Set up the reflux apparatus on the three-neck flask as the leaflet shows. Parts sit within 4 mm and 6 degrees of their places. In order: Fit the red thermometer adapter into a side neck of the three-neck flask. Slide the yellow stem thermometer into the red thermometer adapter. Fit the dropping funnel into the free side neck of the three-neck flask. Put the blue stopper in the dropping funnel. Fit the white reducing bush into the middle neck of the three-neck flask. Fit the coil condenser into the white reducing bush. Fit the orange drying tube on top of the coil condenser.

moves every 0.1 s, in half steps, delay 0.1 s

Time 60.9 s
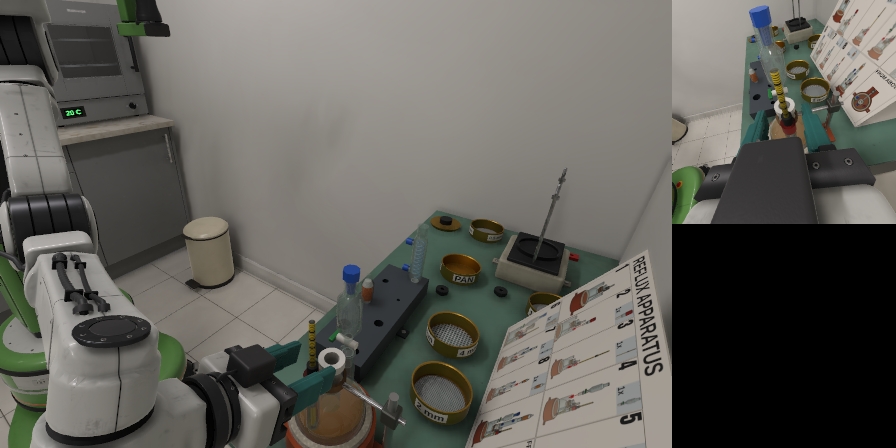C528 R492584328560539570576500434048e404553355

R460472467500504500500
R471478496500506502500
R483482526499512504500e460566533
R491486553499518504500
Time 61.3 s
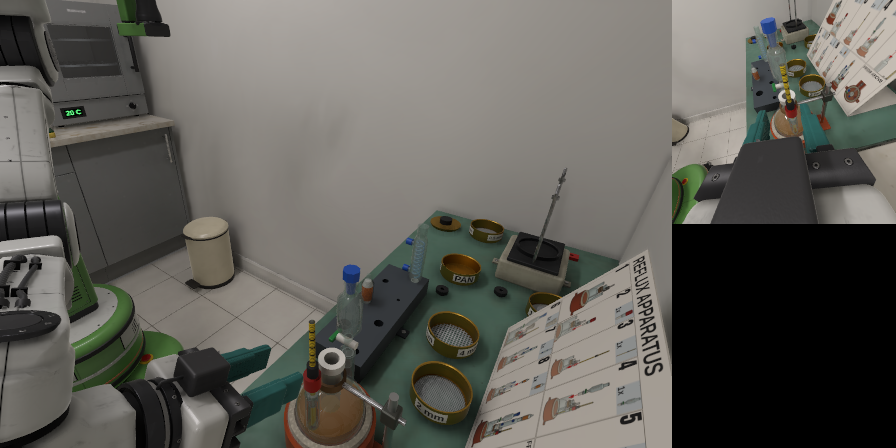C528 R483578322563540567573501431045e398555352

R495486573501522506500
R498488586501524506500
R499486594499524506500
R498484598500526508500
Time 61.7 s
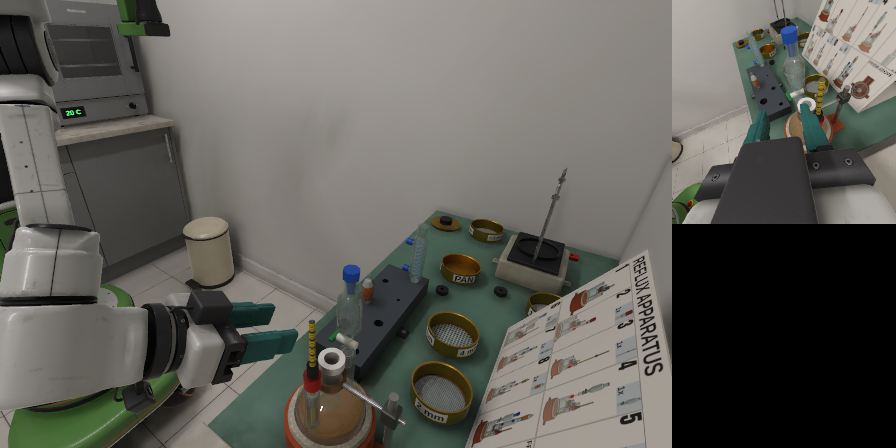C528 R482576338571544555560503420045e389574367

R499484600500528508500
R499484600499528506500
R501484600499528506500
R506486599500530508500
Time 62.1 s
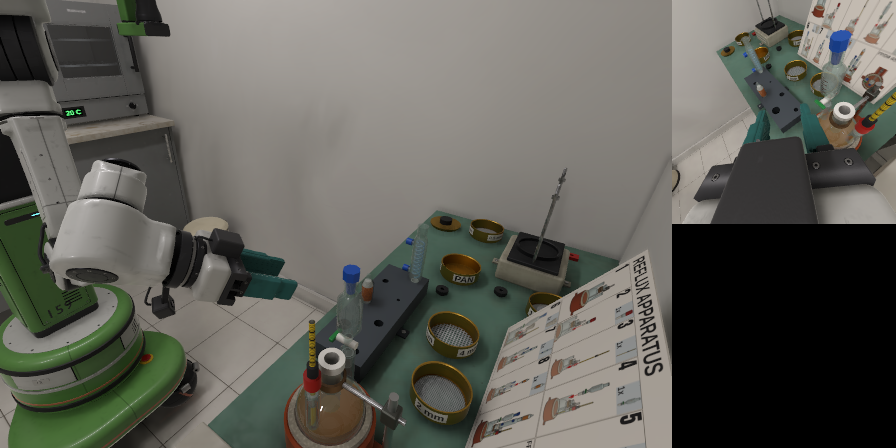C528 R481573357578548541544506410045e383586386

R516490597500530508500
R528492594500532508500
R539496590500532510500
R549500586500534510500
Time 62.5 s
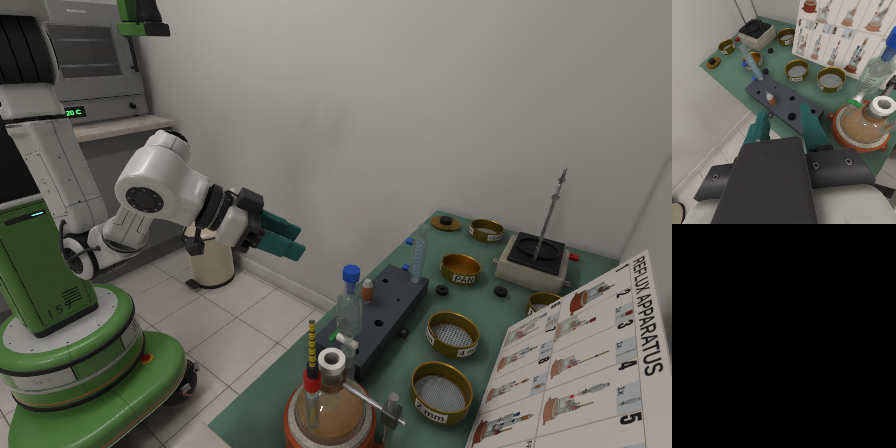C528 R485571380582554519518507402045e379591402

R559502578498534509500
R568504572498532509500
R574508562498532509500
R581512557500530508500
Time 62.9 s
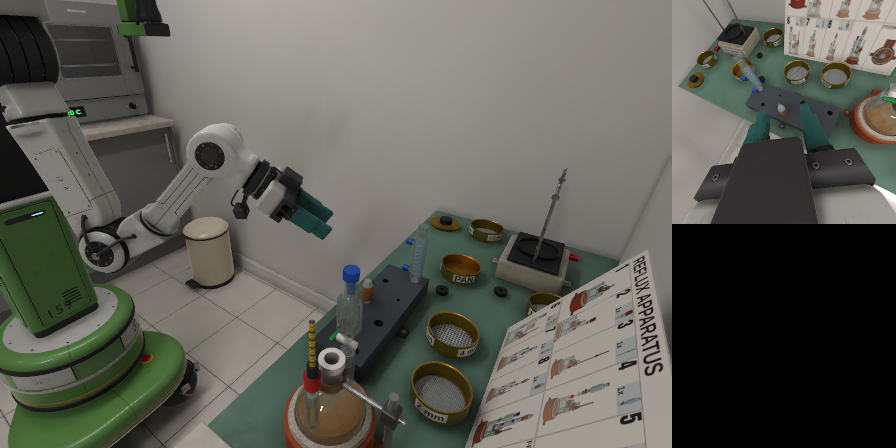C528 R496571395580559502497507400045e385591407

R585512554500530508500
R584512552500530508500
R584512552497528507500
R584512550499528506500
